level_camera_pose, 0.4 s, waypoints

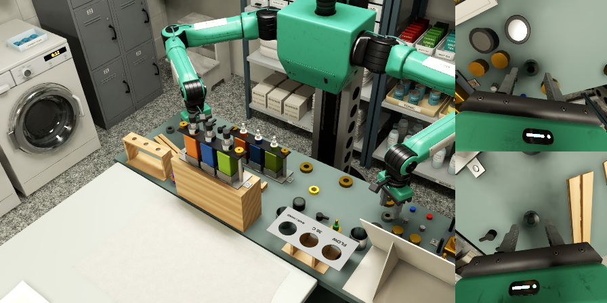R -190 1112 1411, 0 100 -1, -86 0 -51, 52. L 438 1114 983, 0 100 0, -35 0 94, 52. Base. Camera 1162, -5 65 76, 100 7 0
R452778603500600499414500449052 L609778496500600500465500594052 B500500500

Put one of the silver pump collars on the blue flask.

R453785602500600499414500449053
